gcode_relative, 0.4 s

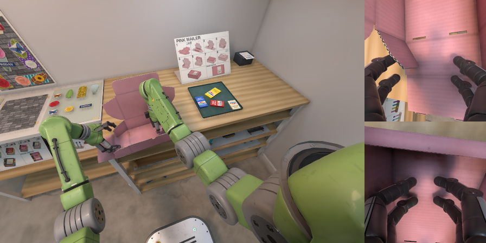R 609 -60 838, 0 0 -100, -98 -20 0, 26, tips 18 -20 147, 18 22 147, -18 21 147, -18 -21 147. L 590 168 865, 28 -44 -85, -95 0 -31, 89, tips 18 52 146, 18 -53 147, -18 -52 147, -18 54 147. Base. Head -19 50. Camera 101 -24 1464, 61 -21 -76, -32 -95 0

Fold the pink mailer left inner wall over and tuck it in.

T1 G91 G1 X-0.4 Y-0.2 Z0.3 A0.0 B0.0 C0.0 S28.2
T1 M100 (thumb) 0.0 -0.9 0.4
T2 G91 G1 X-21.7 Y-32.9 Z2.7 A8.6 B-2.7 C-0.7 S87.2
T2 M100 (thumb) 0.0 -0.3 0.1
T2 M100 (index) 0.0 2.9 -0.3
T2 M100 (middle) 0.0 2.3 0.1
T2 M100 (ring) 0.0 -3.1 -0.3
